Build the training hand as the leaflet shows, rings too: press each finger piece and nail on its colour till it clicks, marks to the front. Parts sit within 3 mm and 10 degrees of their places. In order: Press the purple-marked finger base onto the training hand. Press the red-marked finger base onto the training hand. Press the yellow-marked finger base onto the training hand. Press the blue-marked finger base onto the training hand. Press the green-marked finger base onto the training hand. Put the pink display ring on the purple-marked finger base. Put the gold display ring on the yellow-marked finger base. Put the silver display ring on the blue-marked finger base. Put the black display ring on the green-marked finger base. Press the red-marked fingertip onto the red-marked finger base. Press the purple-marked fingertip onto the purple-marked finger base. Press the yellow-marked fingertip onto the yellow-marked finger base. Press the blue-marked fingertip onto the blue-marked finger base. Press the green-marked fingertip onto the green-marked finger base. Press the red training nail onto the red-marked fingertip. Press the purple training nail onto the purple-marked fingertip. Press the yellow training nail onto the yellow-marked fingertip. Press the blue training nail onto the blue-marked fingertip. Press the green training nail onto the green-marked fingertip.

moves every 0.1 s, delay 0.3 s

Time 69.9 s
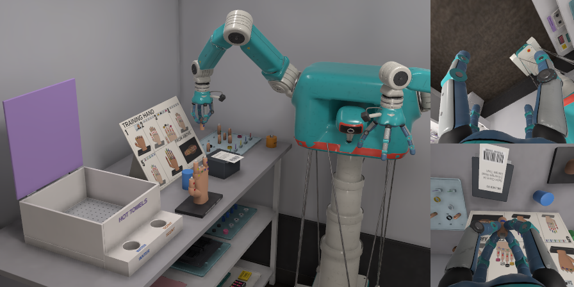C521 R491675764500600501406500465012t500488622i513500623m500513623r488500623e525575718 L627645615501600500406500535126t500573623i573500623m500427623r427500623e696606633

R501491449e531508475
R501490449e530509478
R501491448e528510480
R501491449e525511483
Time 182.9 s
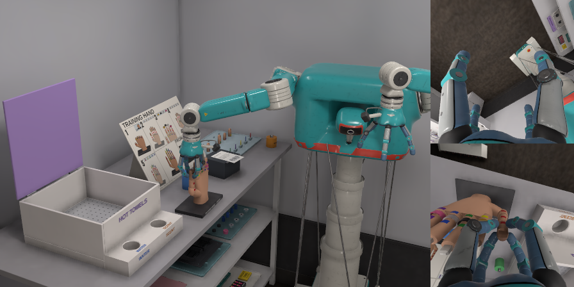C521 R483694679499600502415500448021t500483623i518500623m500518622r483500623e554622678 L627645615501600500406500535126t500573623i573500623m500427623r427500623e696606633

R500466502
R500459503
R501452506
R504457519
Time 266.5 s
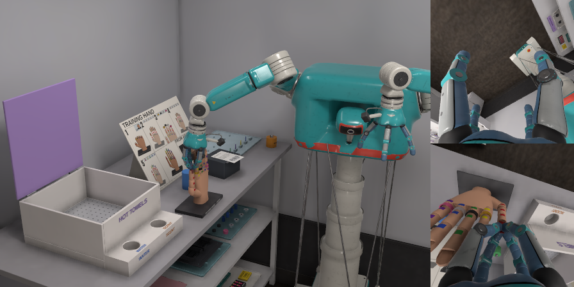C521 R483687679488599503418491444003t500492623i506500623m500508623r493500623e556602683 L627645615501600500406500535126t500573623i573500623m500427623r427500623e696606633

R500499501t501508496i494499497m503489494r509497495
Rt501508496i494499497m503489494r509497495
Rt501508496i493499496m503489494r509497495
Rt501508496i493499496m503489494r509497495
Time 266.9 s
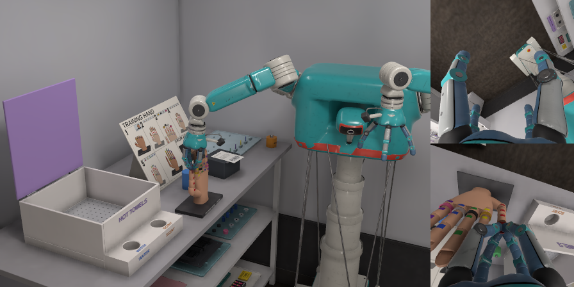C521 R483687679488599503418491444003t500492623i506500623m500508623r493500623e557605682 L627645615501600500406500535126t500573623i573500623m500427623r427500623e696606633

Rt501508496i493499496m503489494r509497495
Rt501508496i493499497m503489494r509497495
Rt501508496i494499497m502490495r509497496
Rt500503498i497500499m501496498r504499498
Rt500499500i500500499m500501500r499500500
Rt500498500i502500500m500502500r498500500
Rt500497500i503500500m500503500r497500500
Rt500496500i504500500m500503500r496500500
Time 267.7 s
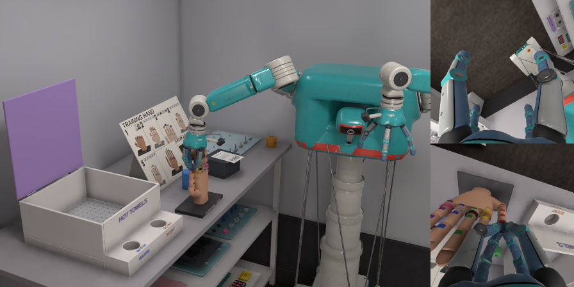C521 R483687679488599503418491444004t500491623i507500623m500509623r493500623e557605682 L627645615501600500406500535126t500573623i573500623m500427623r427500623e696606633

hold
Rt500499500i504500500r497500500
hold
hold
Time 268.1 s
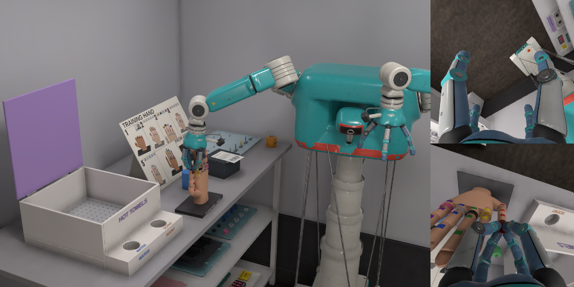C521 R483687679488599503418492444011t500487623i510500623m500512623r490500623e557605682 L627645615501600501406500535126t500573623i573500623m500427623r427500623e696606633

R500497501499500498500r499500500
R500496501498500496500
R499496501499500495500e492502501
R499497501499500495500e494507499
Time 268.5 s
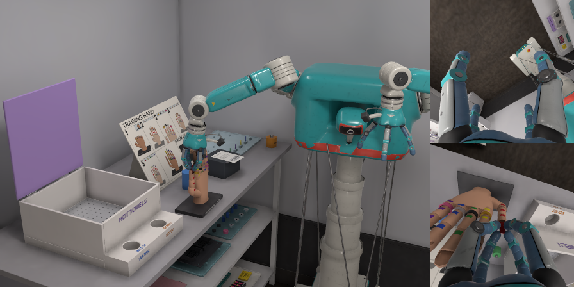C521 R483687679488599503418492444012t500487623i513500623m500513624r488500623e557605682 L627645615501600500406500535126t500573623i573500623m500427623r427500623e696606633

R500498501499500495500
R500497500499500495500e492504500
hold
R500498501
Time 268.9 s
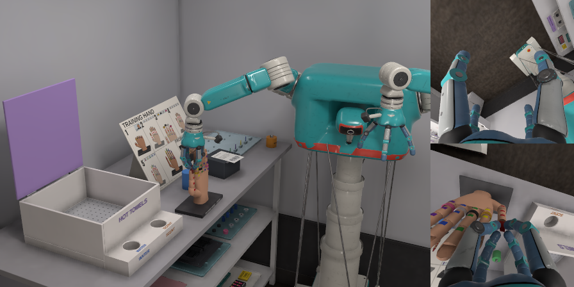C521 R483686679496600501417497444012t500487623i513500623m500513624r487500623e554606682 L627645615501600501406500535126t500573623i573500623m500427623r427500623e696607633

hold
hold
Rt500505500i496500500m500495500r505500500
Ri495500500m500494500
Rt500505500i495500500r506500500
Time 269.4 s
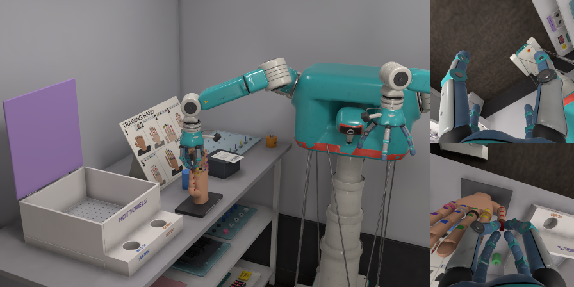C521 R483686679499600500417499444012t500487623i513500623m500513624r487500623e552607682 L627645615501600500406500535126t500573623i573500623m500427623r427500623e696606633

Rt500506500i495500500m500493499r506500500
Rt500500499i495500500m500498499r506500500
Rt500500499i494500500
Rt500507496i493500496m500490495r508500495
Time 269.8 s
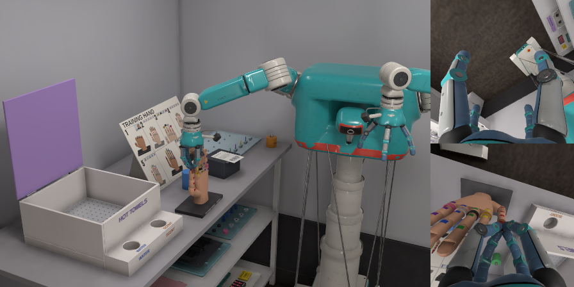C521 R483686679499600500417499444005t500491624i509500623m500509624r491500624e552607682 L627645615501600500406500535126t500573623i573500623m500427623r427500623e696606633

Rt500514493i485500490m500481489r516500489
Rt500519489i478500483m500473482r523500482
Rt500519488i477500482m500473481r524500482
hold
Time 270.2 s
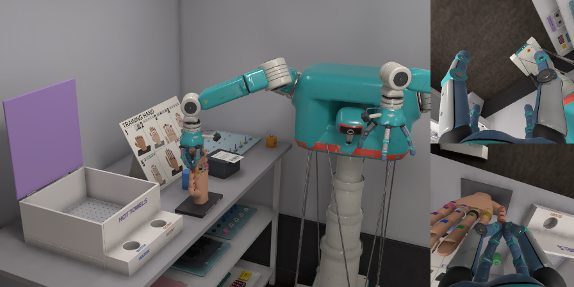C521 R483686679499600500417499444004t500491624i507500624m500509624r494500624e552607682 L627645615501600500406500535126t500573623i573500623m500427623r427500623e696606633

hold
R500499501500500499500t500522485i473500478m500469475r527500477
R500501501t500522484i472500477m500468474r529500476e501507498
R501502501e502509497
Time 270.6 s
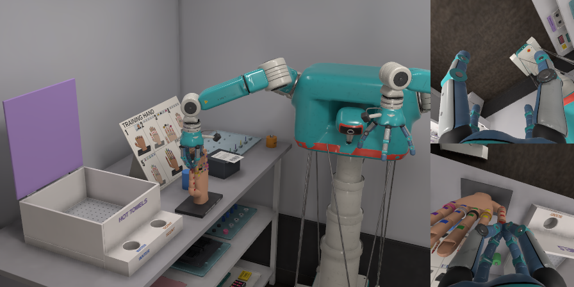C521 R483686679499600500417499444001t500493623i506500623m500508624r495500623e552607682 L627645615501600500406500535126t500573623i573500623m500427623r427500623e696606633

R501503501t500522484e502509497
R500505500e501510497
R500506501e502510497
R500507501e501511497
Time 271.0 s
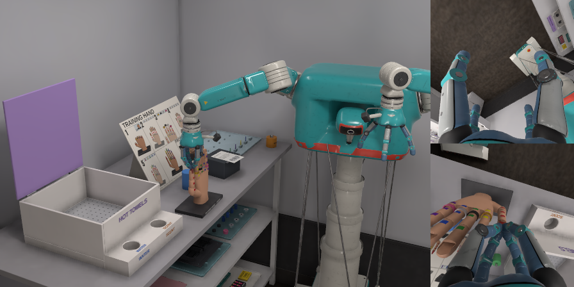C521 R483686679500600500417500444001t500493623i506500623m500507624r495500623e552609682 L627645615501600500406500535126t500573623i573500623m500427623r427500623e696607633

R500508501e500512497
R501510500e501512497
R501511501e499509498
R500499501e498497501
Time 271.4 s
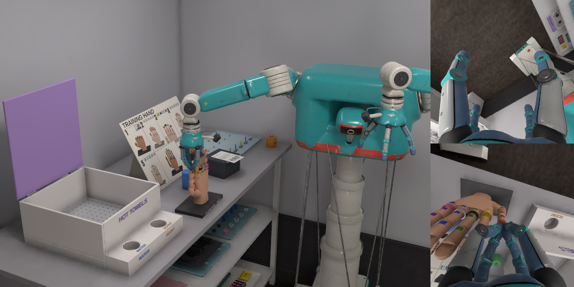C521 R483686679499600500417500444000t500493623i506500623m500507623r495500623e553612681 L628645615500600500406500535126t500573623i573500623m500427623r427500623e696607633

Re499497501
Rt500522484i472500476r529500475
hold
hold
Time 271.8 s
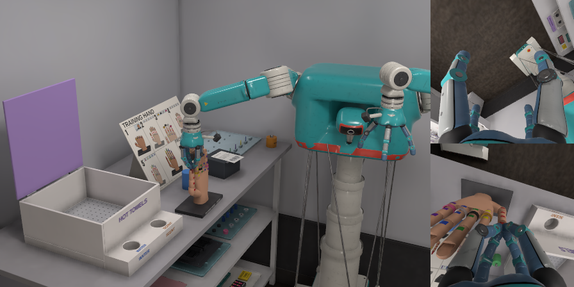C521 R483686679500600500417500444000t500493623i506500623m500507623r495500623e554613680 L627645615501600500406500535126t500573623i573500623m500427623r427500623e696607633

hold
R500497500
R500495501
R500495501t500520487i474500480m500471478r526500479
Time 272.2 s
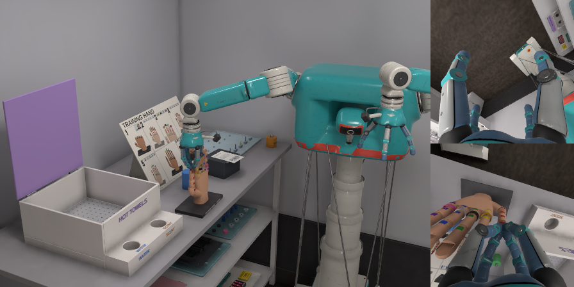C521 R483686679500600500417500444000t500493623i506500623m500507623r495500623e553613680 L627645615501600500406500535126t500573623i573500623m500427623r427500623e696607633

Rt500521485i473500478m500470476r528500477
Rt500522484i471500476m500468474r529500475
hold
R501498501
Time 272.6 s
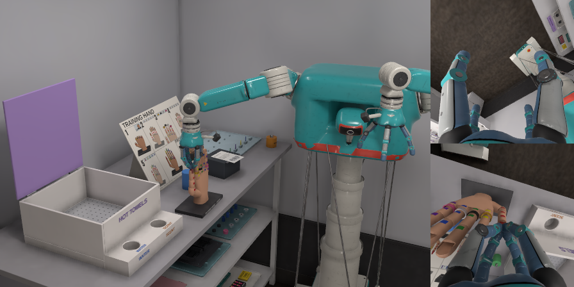C521 R483686679500600501417501444001t500493623i506500623m500507624r495500623e554612680 L627645615501600501406500535126t500573623i573500623m500427623r427500623e696607633

hold
hold
hold
Rt500520487i475500480m500472479r525500480
Rt500509495i488500493m500487493r512500493
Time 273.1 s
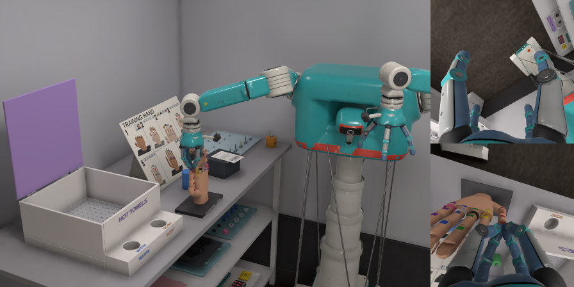C521 R483686679500600500417500444001t500493623i506500623m500507624r495500623e554612680 L627645615501600500406500535126t500573623i573500623m500427623r427500623e696607633

Rt500499500i501500500m500501500r499500500
Rt500498500i502500500m500502500r498500500
Rt500497499i503500499m500503499r497500499
Rt500497499i503500499m500503499r497500499
Rt500492499i508500499m500508499r491500499
Rt500494500i507500500m500507499r492500500
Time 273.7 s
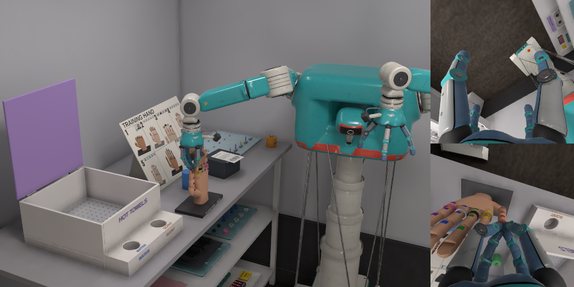C521 R483686679500600500417500444005t500491624i508500624m500509624r493500624e554612680 L627645615501600500406500535126t500573623i573500623m500427623r427500623e696607633

Rm500505500
Rm500502500r497500501
Ri501500501
R500492501
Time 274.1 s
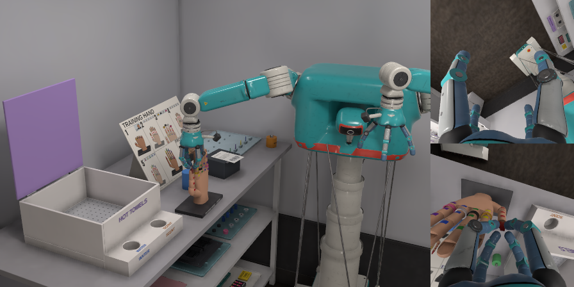C521 R483686679500600500417500444018t500484623i515500622m500516623r486500622e554612680 L627645615501600500406500535126t500573623i573500623m500427623r427500623e696607633

R500482501
R500472501
R500466501
R501458501
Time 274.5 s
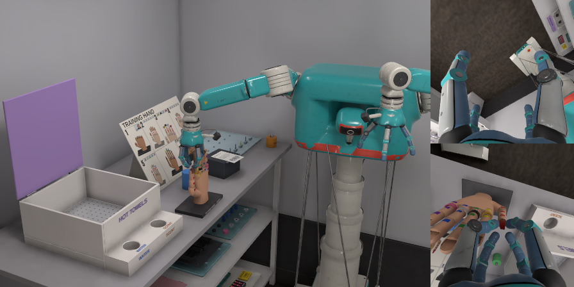C521 R483684679500600500417500444020t500483623i516500623m500517623r484500623e554612680 L627645615501600501406500535126t500573623i573500623m500427623r427500623e696607633

R501450502
R501447508500501500500e502472511
R501448516
R501455528500502500500
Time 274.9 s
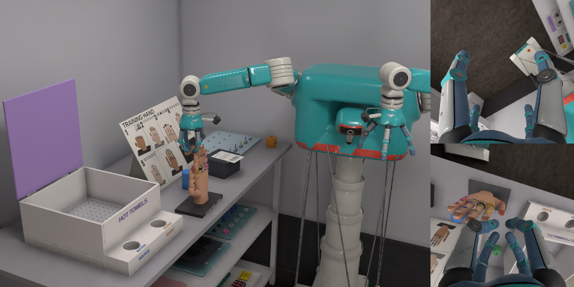C521 R483668679500600500417500444020t500483623i516500623m500517623r484500623e555605682 L627645615501600501406500535126t500573623i573500623m500427623r427500623e696607633

R502466540
R502481548500502500500
R502495553500502500500e497484510
R502504555500502500500e493486510
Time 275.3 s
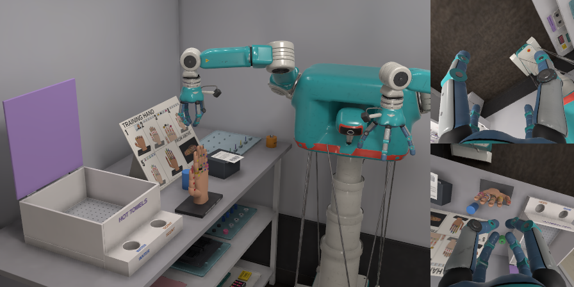C521 R483649685500600500416500446020t500483623i516500623m500517623r484500623e557594687 L627645615501600501406500535126t500573623i573500623m500427623r427500623e696607633

R502509554500502500500e489490509
R502512554501502500500e486492509
R501513554501502500500e482492511
R502513554500502500500e479492513
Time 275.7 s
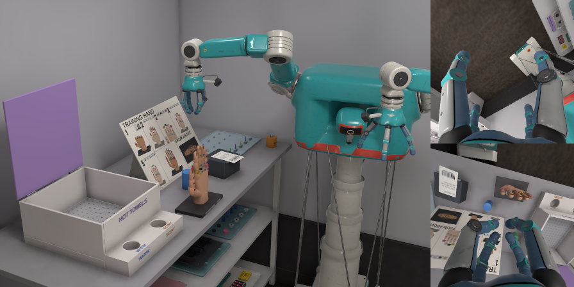C521 R484646710500600499414500449020t500483623i516500623m500517623r484500623e555586692 L627645615501600500406500535126t500573623i573500623m500427623r427500623e696607633

R502512554500503500500e476492516
R502511554500503500500e474492518
R502512554500503501500e471493522
R502512553e471493524
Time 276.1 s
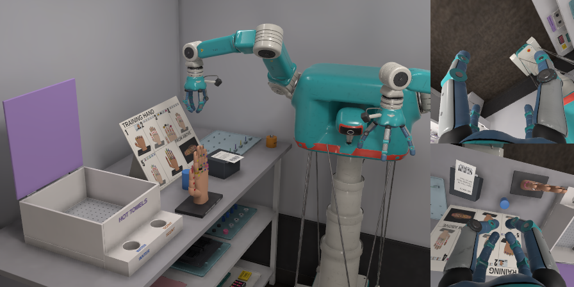C521 R485652734500600499413500451020t500483623i516500623m500517623r484500623e547582697 L627645615501600501406500535126t500573623i573500623m500427623r427500623e696607633

R502512554501502500500e469494528
R502512554501503500500e468496532
R502513554500503500500e468498535
R502513554500503500500e469500538
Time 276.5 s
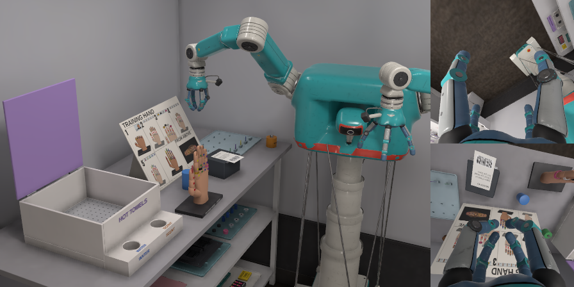C521 R486658757500600499411499455020t500483623i516500623m500517623r484500623e535579707 L627645615501600501406500535126t500573623i573500623m500427623r427500623e696607633

R502512554e471502540
R504513553501502500500e473504542
R505514553500503501500
R509517551500503501500
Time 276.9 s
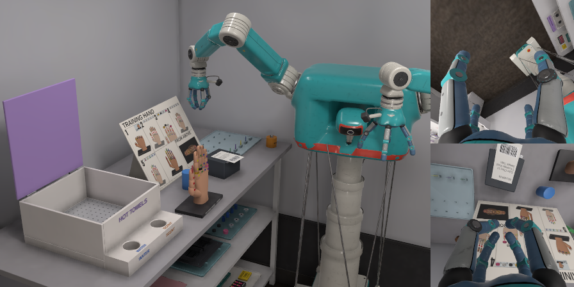C521 R487663778500600499409500458020t500483623i516500623m500517623r484500623e521577722 L627645615501600501406500535126t500573623i573500623m500427623r427500623e696607633

R514521548501502500500
R521524542501502500500
R528528536500503500500
R533530527
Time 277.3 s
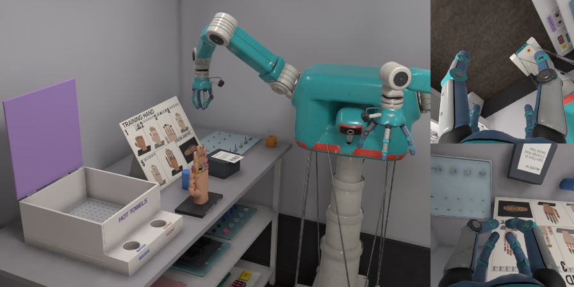C521 R490671803500600499408500462020t500483623i516500623m500517623r484500623e509580741 L627645615501600500406500535126t500573623i573500623m500427623r427500623e696607633

R538532519500502501500
R541533512501502501500
R542533507501502500500
R540532505500502500500
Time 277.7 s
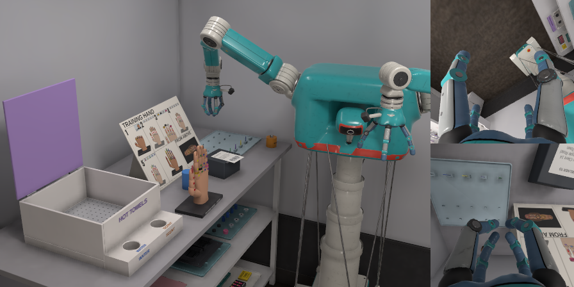C521 R503684817500600499407500464020t500483623i516500623m500517623r484500623e503586758 L627645615501600500406500535126t500573623i573500623m500427623r427500623e696607633

R536533504500502500500
R527532504
R517529502
R508523501
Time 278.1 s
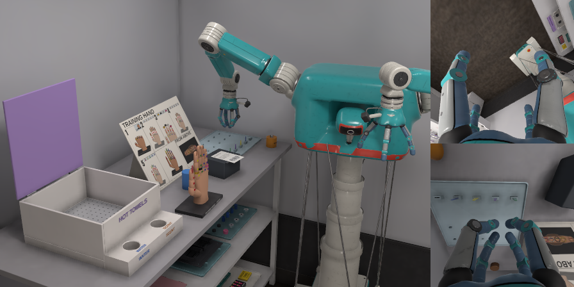C521 R521699820499600499405499468020t500483623i516500623m500517623r484500623e501593772 L627645615501600501406500535126t500573623i573500623m500427623r427500623e696607633

R503516500
R501508500
R500502500
hold
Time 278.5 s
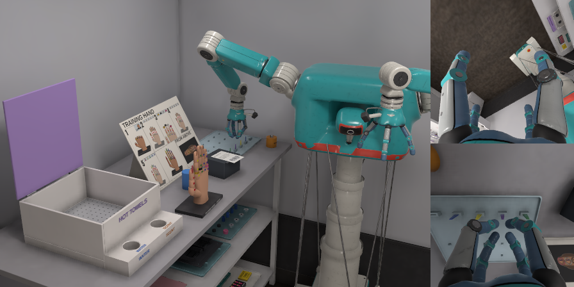C521 R528711821500600499405500468020t500483623i516500623m500517623r484500623e499603781 L627645615501600500406500535126t500573623i573500623m500427623r427500623e696607633

hold
hold
R500505500500501500500t500501500i499500500m500499500
R499511500
R499514500
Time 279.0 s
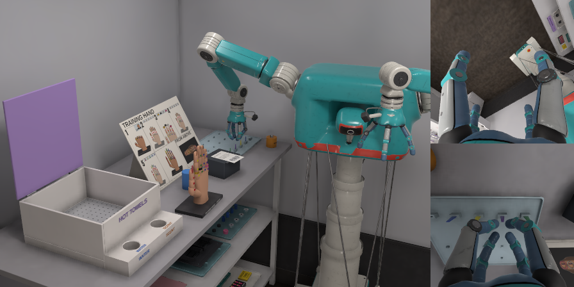C521 R528713821500600500405500468020t500483623i516500623m500517623r484500623e499604783 L627645615501600500406500535126t500573623i573500623m500427623r427500623e696607633

R499514500
R500512500
R500508500
hold
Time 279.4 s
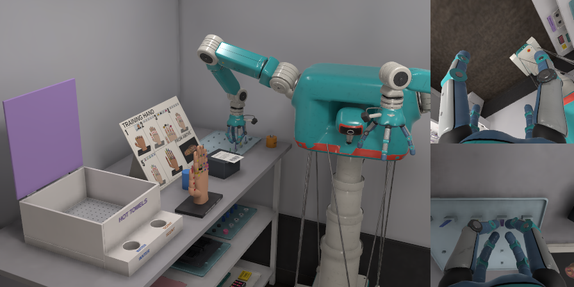C521 R527718821500600499405500469018t500484623i516500623m500516623r484500623e499607785 L627645615501600500406500535126t500573623i573500623m500427623r427500623e696607633

hold
hold
hold
hold
